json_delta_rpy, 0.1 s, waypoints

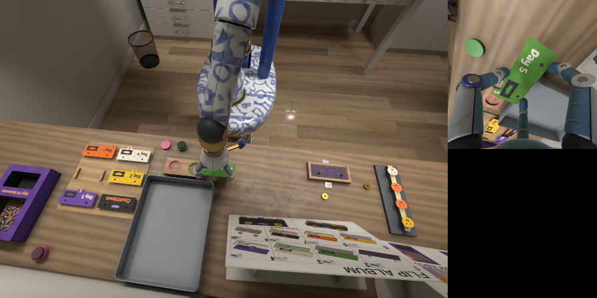R 400 -2 87, 0 -2 -100, 100 -1 0, 79, tips 0 -33 147, 46 29 146, -46 29 146. Base. Camera 671 71 746, -47 -7 -88, -11 99 -2

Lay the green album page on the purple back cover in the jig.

{"arm": {"position": {"x": -9.9, "y": 93.4, "z": 0.7}, "rotation": {"roll": 0.9, "pitch": 0.6, "yaw": 0.6}, "grip": 0.45, "thumb": {"thumb_x": 0.0, "thumb_y": 6.4, "thumb_z": -1.7}, "index": {"index_x": -0.7, "index_y": -3.5, "index_z": 0.3}, "middle": {"middle_x": 0.6, "middle_y": -3.4, "middle_z": 0.3}}, "base": {"forward": 0.4, "left": -0.1, "turn_left": 0.0}}
